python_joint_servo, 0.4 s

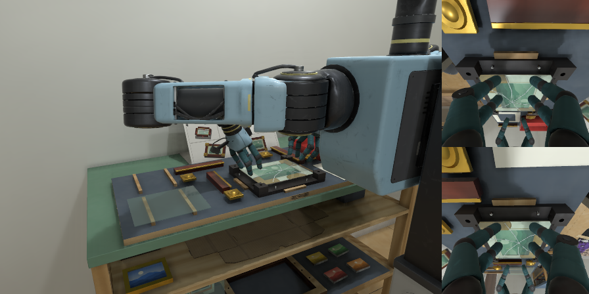R joints 106 46 -118 115 -74 49 59, 421 -74 83, 0 41 -91, -100 0 0, 43, tips 18 -30 131, 19 30 131, -19 30 131, -19 -30 131. L joints 90 59 -100 117 100 -61 -128, 421 127 82, 0 -42 -91, 100 -1 0, 44, tips 18 30 131, 19 -30 131, -19 -30 131, -19 30 131. Torso joints 690. Base. Camera -309 548 416, 87 -38 -31, -41 -91 -2
right.servo_j([1.855, 0.799, -2.059, 2.008, -1.284, 0.859, 1.034])
right.gripper.move(0.043)
right.move_thumb(0.018, -0.030, 0.131)
right.move_index(0.019, 0.030, 0.131)
right.move_middle(-0.019, 0.030, 0.131)
right.move_ring(-0.019, -0.030, 0.131)
left.servo_j([1.577, 1.032, -1.753, 2.033, 1.754, -1.058, -2.228])
left.gripper.move(0.044)
left.move_thumb(0.018, 0.030, 0.131)
left.move_index(0.019, -0.030, 0.131)
left.move_middle(-0.019, -0.030, 0.131)
left.move_ring(-0.019, 0.030, 0.131)
torso.move(0.690)
base.move(0.000, 0.000, 0.000)

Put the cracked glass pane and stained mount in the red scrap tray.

right.servo_j([1.846, 0.796, -2.062, 2.004, -1.288, 0.848, 1.035])
right.gripper.move(0.044)
left.servo_j([1.569, 1.031, -1.756, 2.031, 1.749, -1.050, -2.229])
left.move_ring(-0.019, 0.030, 0.132)
